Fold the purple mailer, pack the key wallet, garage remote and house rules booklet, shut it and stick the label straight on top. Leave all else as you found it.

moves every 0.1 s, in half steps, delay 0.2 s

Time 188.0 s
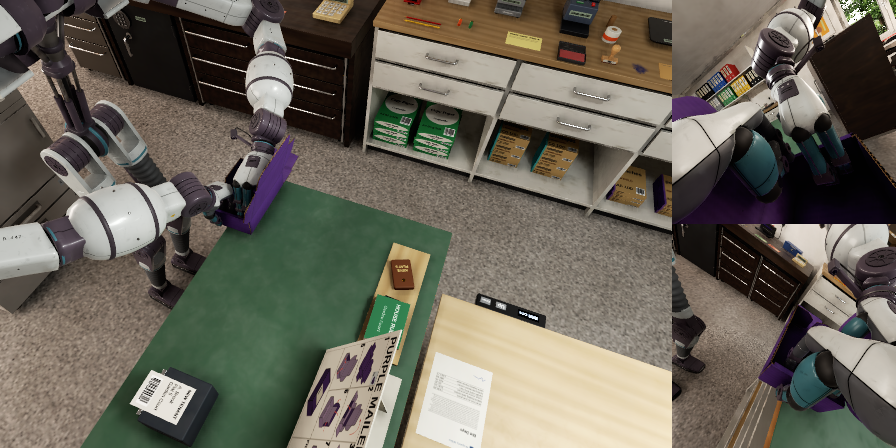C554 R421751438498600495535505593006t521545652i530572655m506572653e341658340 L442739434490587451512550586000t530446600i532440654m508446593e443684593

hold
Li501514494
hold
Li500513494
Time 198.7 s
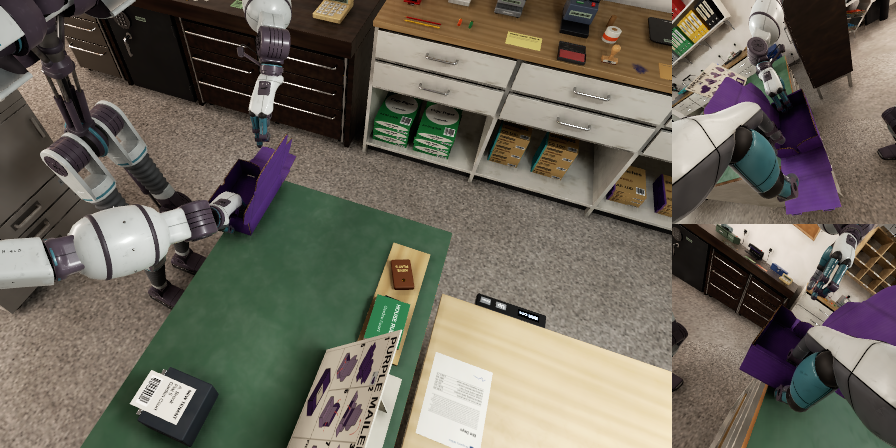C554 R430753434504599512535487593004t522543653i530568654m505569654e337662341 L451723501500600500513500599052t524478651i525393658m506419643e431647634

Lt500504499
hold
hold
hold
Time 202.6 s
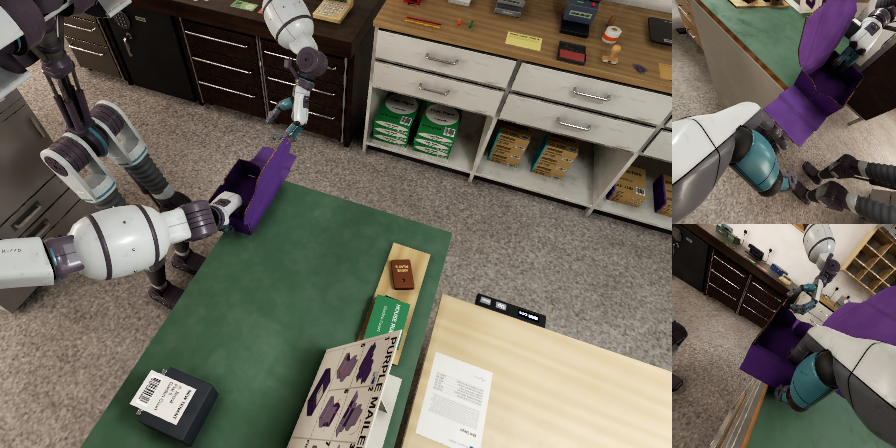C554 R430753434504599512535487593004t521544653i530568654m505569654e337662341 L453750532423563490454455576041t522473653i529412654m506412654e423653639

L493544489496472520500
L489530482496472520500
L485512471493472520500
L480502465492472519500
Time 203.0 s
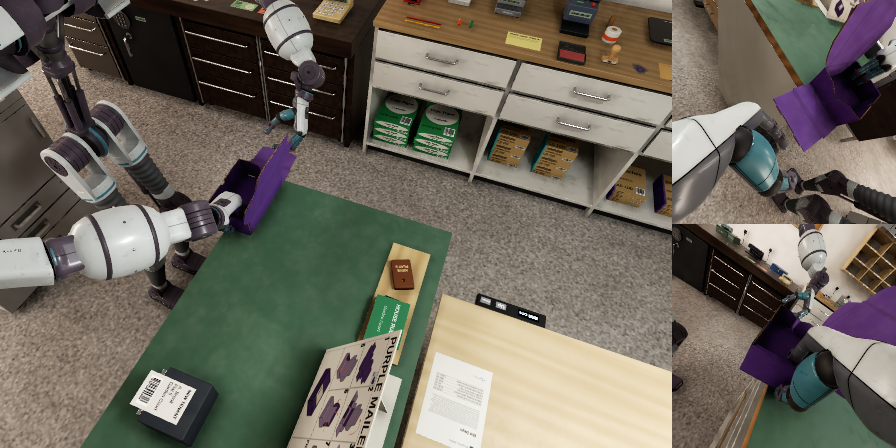C554 R430753434504599512535487593004t521544653i530568654m505569654e337662341 L452758530417551476448449569041t522473653i529412654m506412654e424658637

Rt500516495 L480500462490472518500
L483482470489480509500
L492448485487496497500
L498424490486510483500
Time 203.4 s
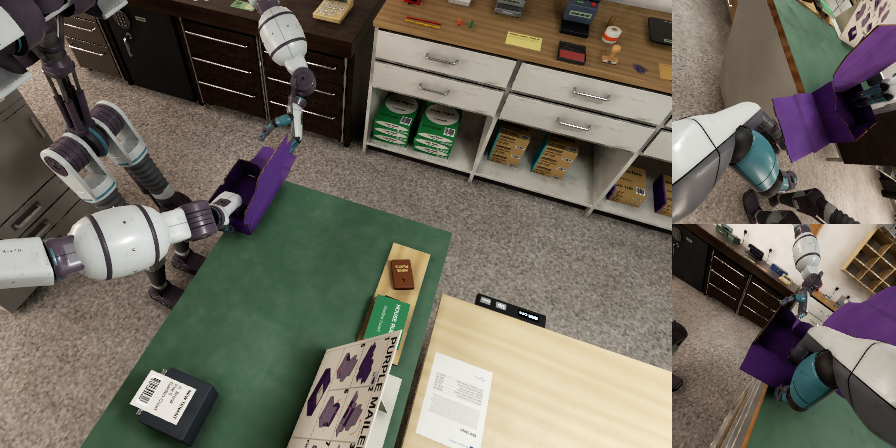C554 R430753434504599512535487593004t521544653i530568654m505569654e337662341 L448759522418536455442445560041t522473653i529412654m506412654e422662638

L496426486484516476500i501499500e491470516
L492436475482520474500
L493446468481520476500
L491456464481520476500
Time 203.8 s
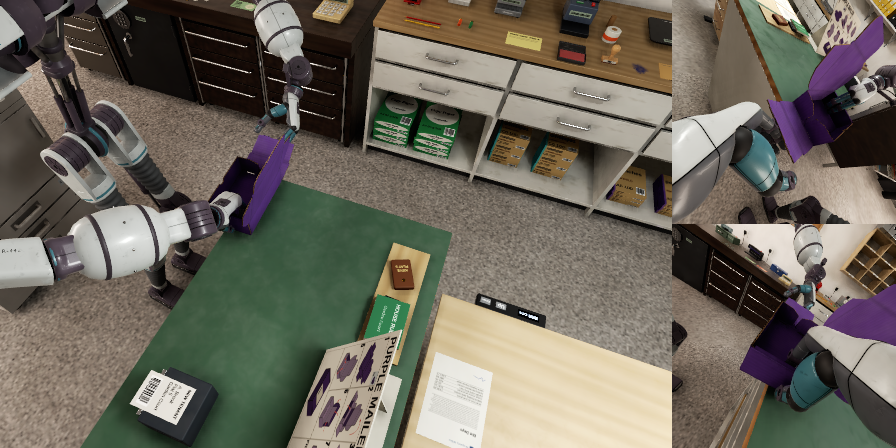C554 R430753435504599513535487593004t521543653i529567654m505569654e337662341 L447745519420542456441459569041t522473653i530412654m506412654e418657642

L493462462482520474500
L490470463482520474500
L491476464479520475500
L490484465479520475500
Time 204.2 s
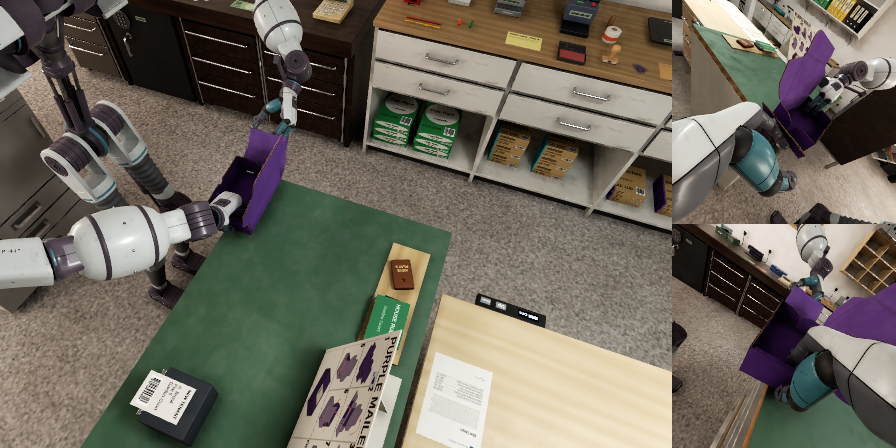C554 R430753435504599513535486593004t521543653i529567654m505569654e337662341 L445736512423552462446480582041t522473653i530412654m506412654e419656642

L492488467481520473500
L493490465482518472500e512512486
L493492468481516473500e512512486
L493494468481516473500
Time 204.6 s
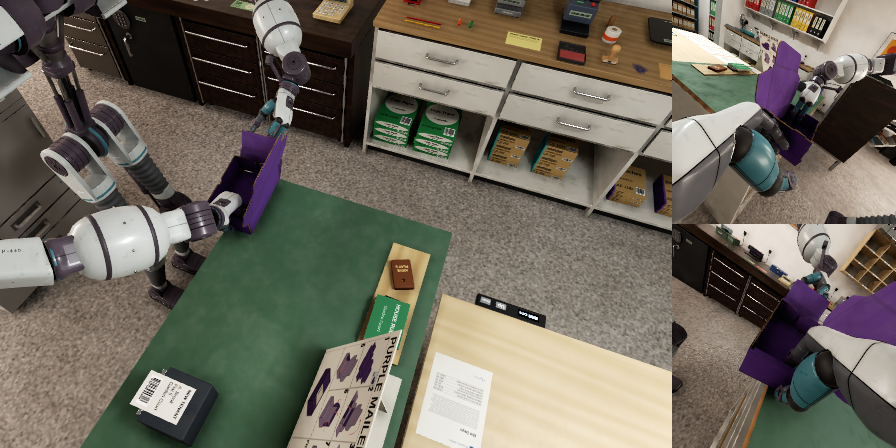C554 R430753435504599513535486593004t521543653i530567654m505569654e337662341 L443733505429561465457501590041t522473653i530412654m506412654e420660639

L493498468484518473500
L493498468485518471500i499499501
L493500468483516470500
L495502475485512477500
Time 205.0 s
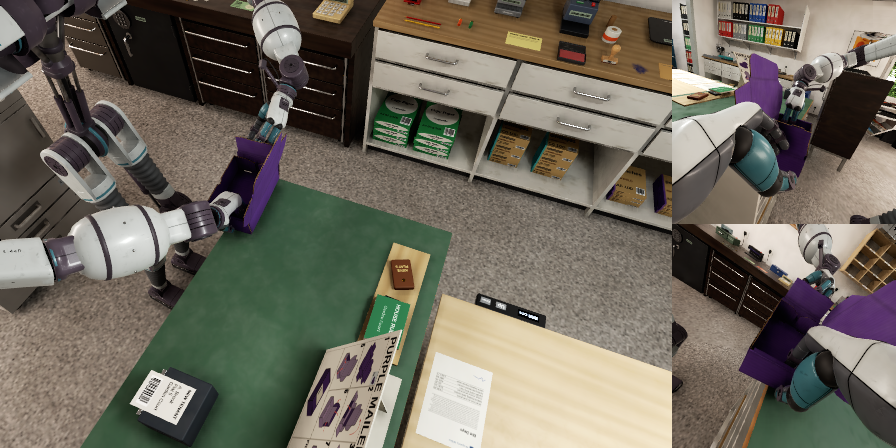C554 R430753435504599513535486593004t521543653i530567654m505569654e337662341 L442732498438571465470520593041t522473653i530412654m506412654e422662637

L498502487493506489500i500501499m500499500
L501502498
Lm500498500
Ri500491497m501497499 Lm500498501
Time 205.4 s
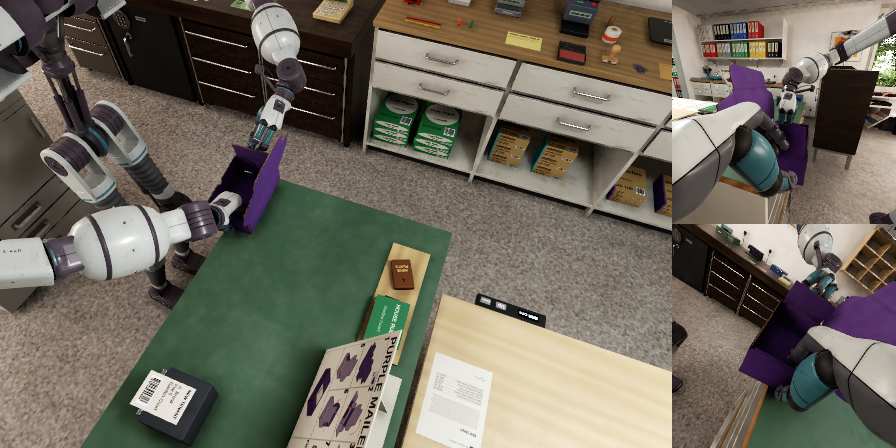C554 R430753435504599513535486593004t521543653i530567654m505569654e337662341 L441733494446576464480530593040t522473653i529411655m506413654e423666634

R499512502504500498500t502524491i500487495m501494498 Lm500497501
R500514500507500498500t502527490i499485494m501493497 L501500498500500500500
R500514500511500496500i499484494
R500516500511500496500t503526490i499483493m500491496
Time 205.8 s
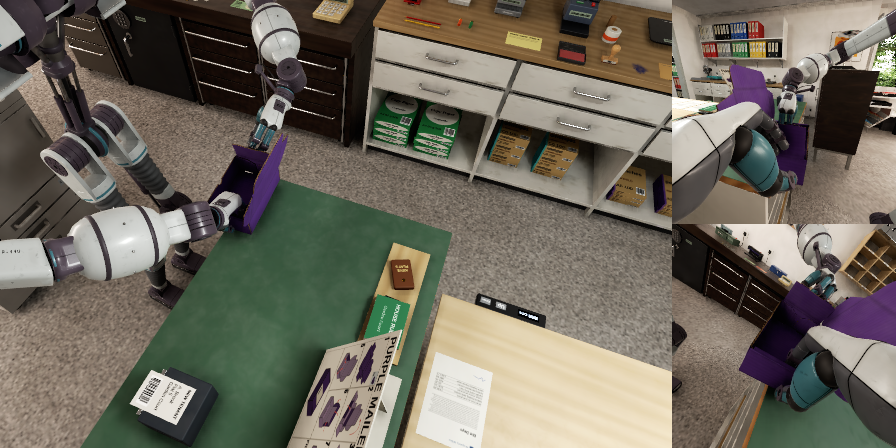C554 R430753435505599513535486593004t521543653i530567654m506569654e336662341 L441733495446576464480530593041t522473653i529412654m506412654e423666635

R500518500512500495500
R499518502512500495500 Lm499498500
R500520503511500496500
hold
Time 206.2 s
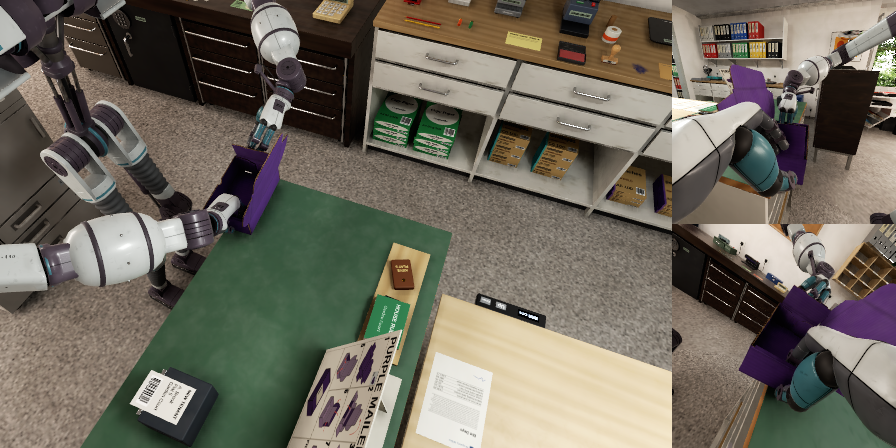C554 R430753434507598521534478591003t521544652i530567655m506569654e333665341 L441732494446576464480530593041t522473653i529412654m506411655e423666635

L503502500
Lm500500501
hold
L502500494498504493500m501500500
L502500486496508480500m501500500
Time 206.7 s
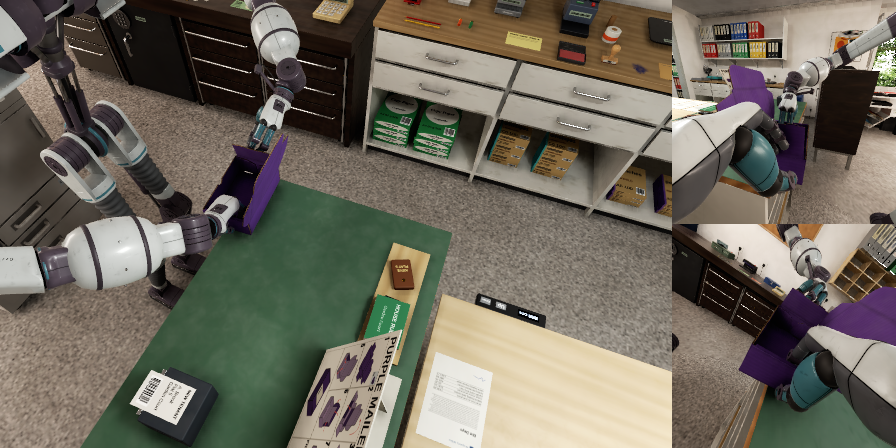C554 R430753434508597523534476591003t521544652i530567655m506569655e331666341 L441733495446576464480530593041t522473653i529412654m505411654e423666635

L497500482492512469500
L493500481490514468500
L488504480490514468500e504502495
L490512478492512467500m500496501e504502495
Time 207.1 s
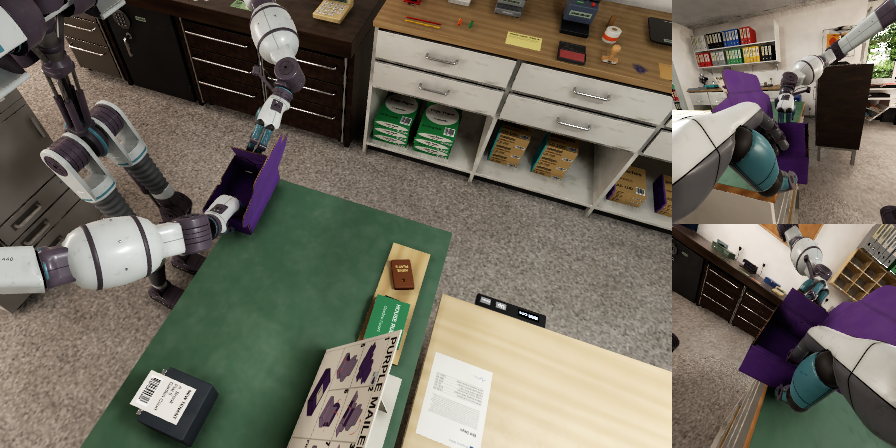C554 R430753434508597523534476591003t521544652i530567655m506569655e331666341 L441733493454581464488535593040t522473653i529412654m506413654e423666634

L488520477493510465500e501506496
L487530476494506464500i501495501m500491502e500508497
L488534480499500465500i501496501m500492502
L490538487504494467500m500492502
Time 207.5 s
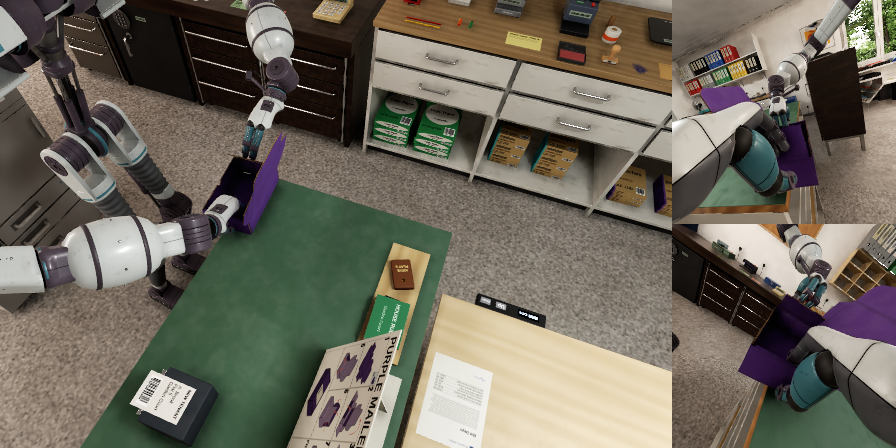C554 R430753434508597523534476591003t521544652i530567655m506569655e331666341 L440734489471588461505541591038t522473653i529415654m506415653e423667634

L492534491512498473500i500500501
L499524492521506484500i500501500
L505516491529512491500m500499501
L508514491532516493500m500501501
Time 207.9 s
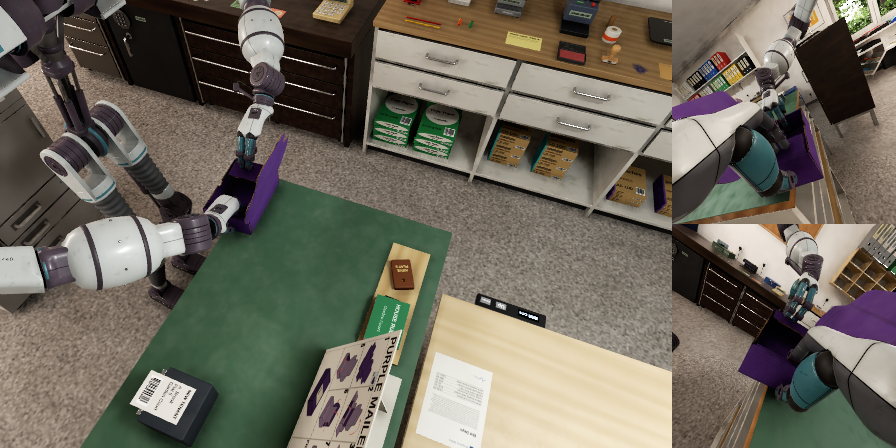C554 R430753434508597523534476591003t521545652i530567655m505570655e331666341 L438742486493593464513537592043t522473653i530411655m506408655e425666633

L508516491532516493500e548492449
L505518491532514493500m500503500e548494446
L505518491532512493500i499500500m500504499e545496444
L505516494532510490500
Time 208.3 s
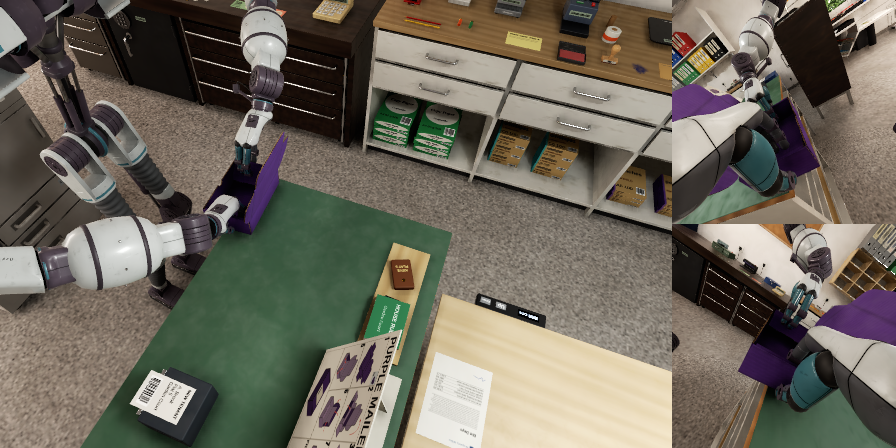C554 R430753434508597523534476591003t521545652i530568655m505570655e332666341 L439744485497599484524516596043t522473653i530412655m506407656e434663625

L505512497525508492500m499504499
L503508500514504496500i500501500
L504504501
hold
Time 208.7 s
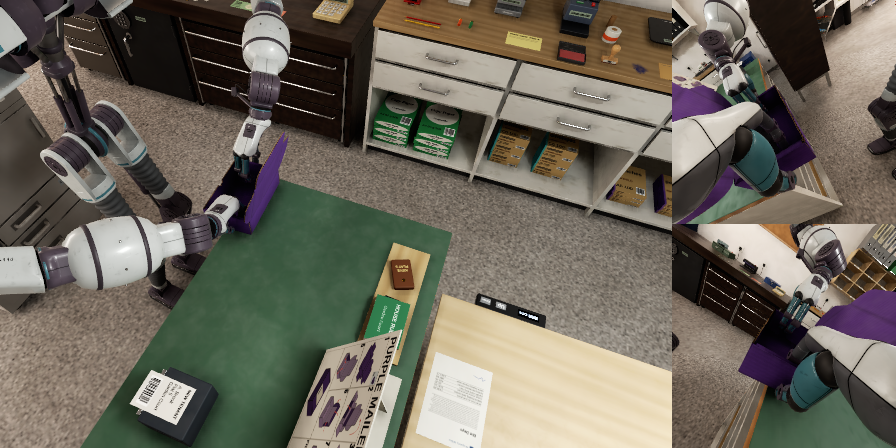C554 R430753434508597523534476591003t521545652i530568655m505570655e332666341 L439747484502600504532495595042t522473653i529411655m506410655e441663614

Lm500502499
L500508500t500497500m501501500
L494516500499498502500t500496500i501500500
L495520503t499496500
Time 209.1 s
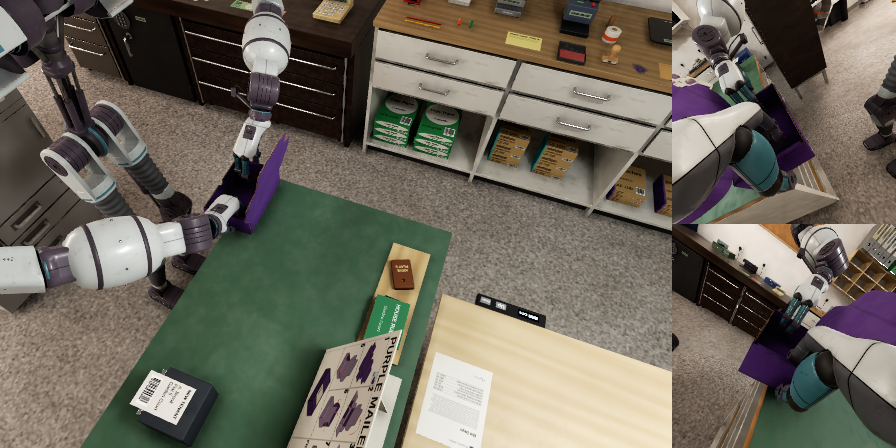C554 R430753434508597523534476591003t521545652i530568655m505570655e332666341 L440747485502600506532493595041t522473653i529411655m505411655e442663613

L499518504499498502500t499496500
L503512503t500496500
L503510503t500496500i499500500
Lt500496500
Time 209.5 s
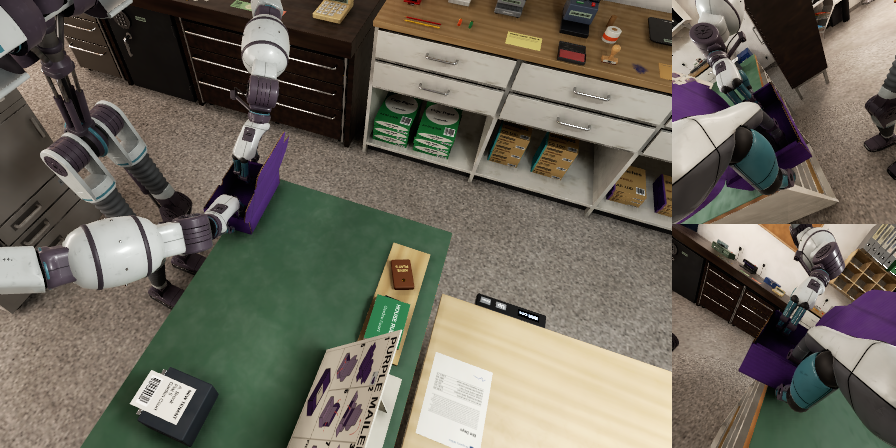C554 R430753434508597523534475591003t521545652i530568655m505570655e332666341 L439750485502600505531494595037t521468653i530411655m506411655e441664614

L503506503t500497500
L503504503t500497500
L503504503t500497500
L503504503t500497500
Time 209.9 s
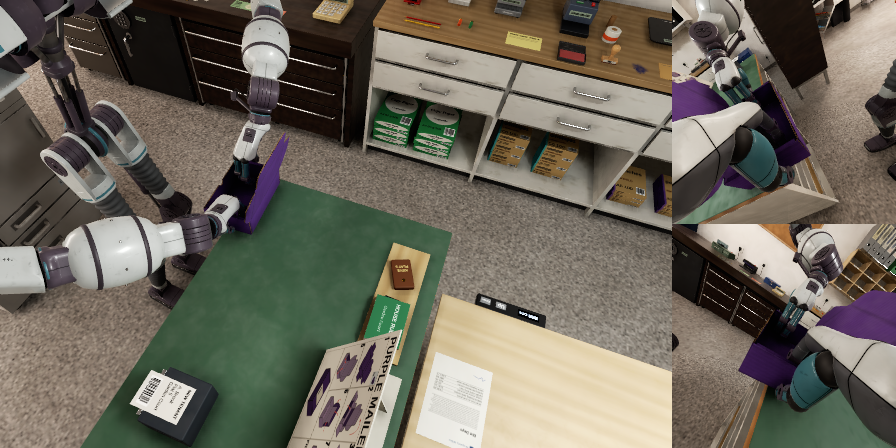C554 R430753434508597523534475591003t521545652i530568655m505570655e332666341 L439751485501600505531495595033t522464653i529411655m506411655e441665614

Lt500497500
Lt500497500
hold
Lt500497500
hold
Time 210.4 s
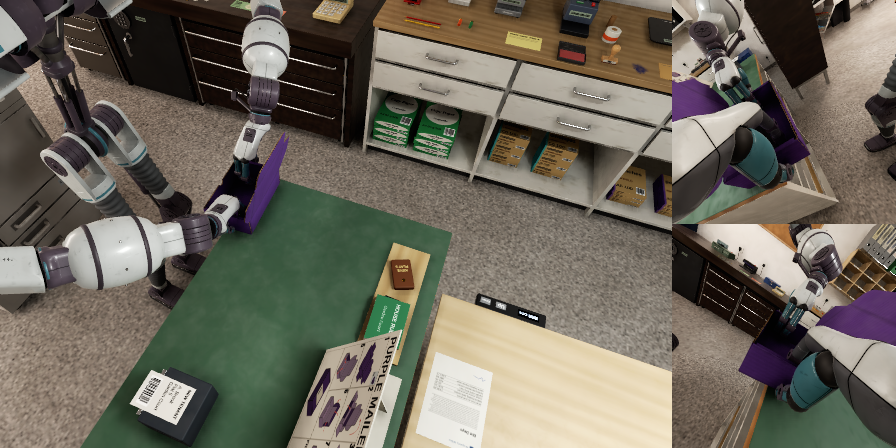C554 R430753434508597523534475591003t521545652i530568655m505570655e332666341 L439751486501600505531495595028t522459653i529410655m506411655e441665615

Lt499497500
Lt499497500
hold
Lt500500499i500502500
Lt501496498i500505499m500503499
Lt501489496i500510498m500506498
Lt502480493i500515497m500509498
Lt503477491i500517496m500510497
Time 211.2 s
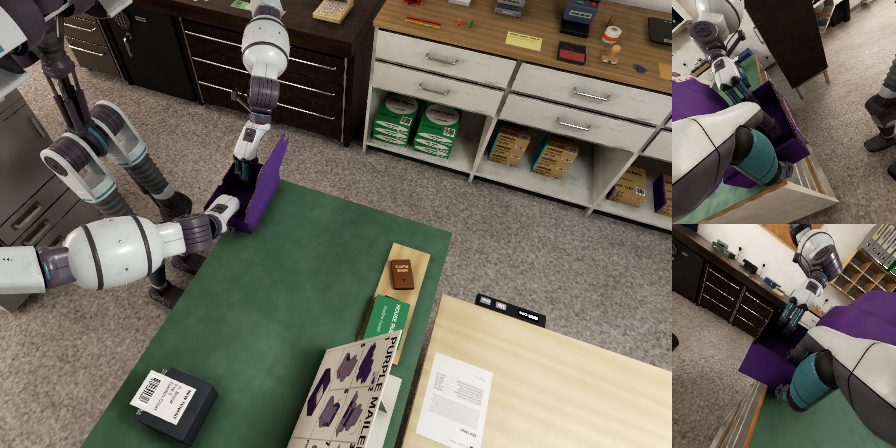C554 R430753434508597523534475591003t521545652i530568655m505570655e332666341 L439751486501600505531495595025t521456653i529411655m506411655e441665615

Lt503477491
hold
hold
hold
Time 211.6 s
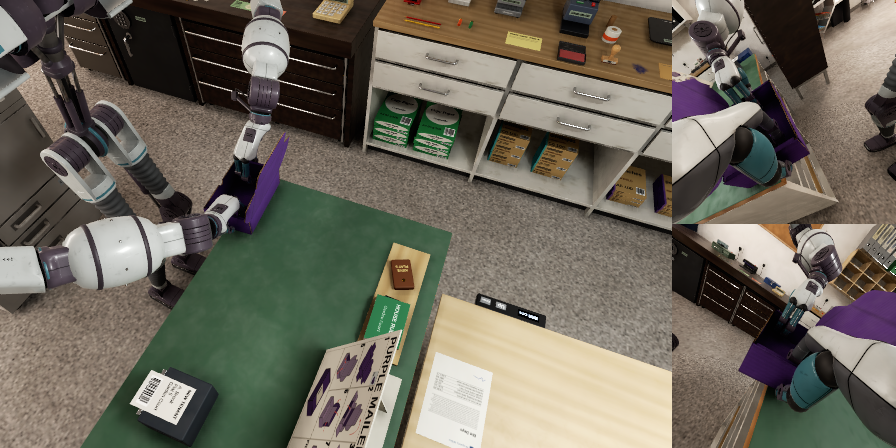C554 R430753434508597523534475591003t521545652i530568655m505570655e332666341 L439752486501600505531495595019t522453652i530415654m506414654e440665615

L501502496m500504499
Lt502480492
Li500510497
Lm500503499
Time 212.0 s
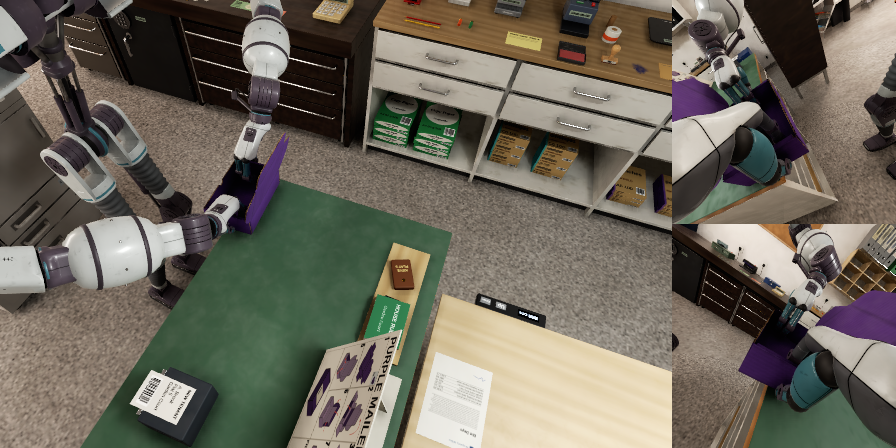C554 R430753434508597523534475591003t521545652i530568655m505570655e331666341 L439752487501600505531494595011t522450651i530419653m506419652e440665615

hold
hold
Lt502481493m500503500
hold
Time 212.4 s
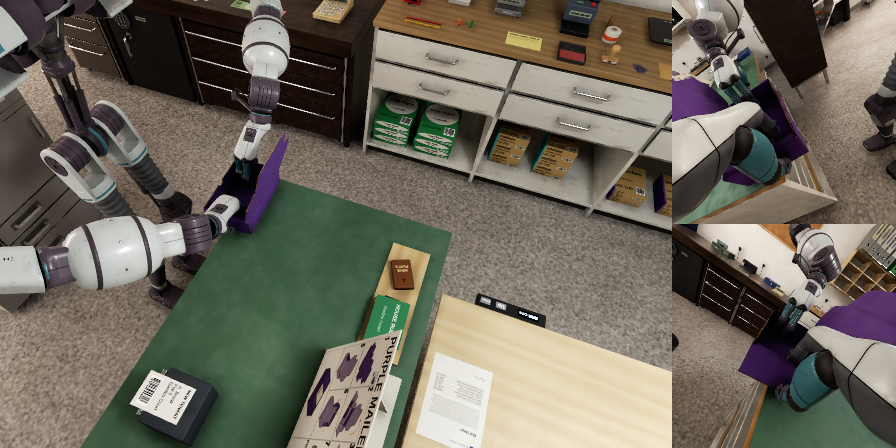C554 R430753434508597523534475591003t521545652i530568655m505570655e331666341 L439752487501600506531494595009t522449651i530421653m506420652e440665615

Lt503478490i500511497m500510497
Lt504475487i500513495m500513494
Lm501511495
Lm501508496
